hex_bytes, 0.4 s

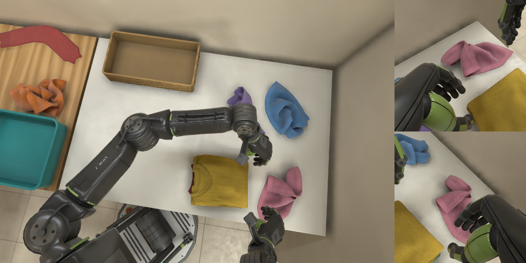R 195 740 -127, -19 96 22, 95 13 27, 29, tips 15 26 124, 21 69 125, 4 71 125, -13 72 122, -28 74 109. L 174 739 45, -22 94 -26, -95 -14 27, 37, tips 15 -21 124, 21 -73 125, 4 -73 125, -13 -73 122, -27 -75 109. Base. Camera 897, 0 98 19, 100 0 0

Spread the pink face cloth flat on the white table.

64699585374D68B81CA6D8008008008008008008008008008008008008008008008008008008008008009E4800800800800800800800800800800800800800800800800800800
